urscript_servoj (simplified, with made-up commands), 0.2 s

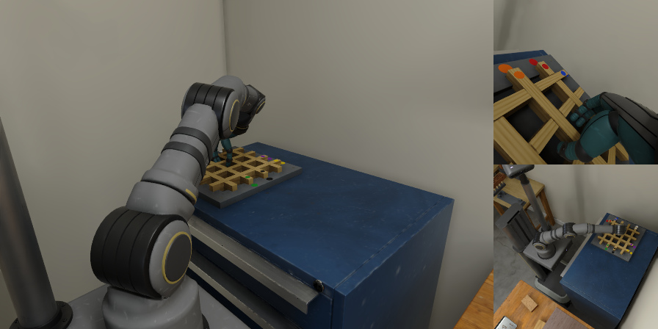R joints -25 52 12 53 26 63 -69, 488 380 32, -5 -2 -100, -5 100 -2, 36, tips 13 15 104, 17 64 105, 3 64 105. Torso joints 575. Base. Camera -93 -379 390, 62 70 -36, 74 -68 -3
servoj([-0.4443, 0.9018, 0.2111, 0.9198, 0.4514, 1.0930, -1.2121])
rq_move(142)
set_thumb([0.013, 0.015, 0.104])
set_index([0.017, 0.064, 0.105])
set_middle([0.003, 0.064, 0.105])
set_torso([0.575])
set_base([0.000, 0.000, 0.0000])

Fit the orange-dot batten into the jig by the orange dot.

servoj([-0.4513, 0.8874, 0.2063, 0.8555, 0.4402, 1.1615, -1.1698])
rq_move(141)
set_index([0.017, 0.063, 0.105])
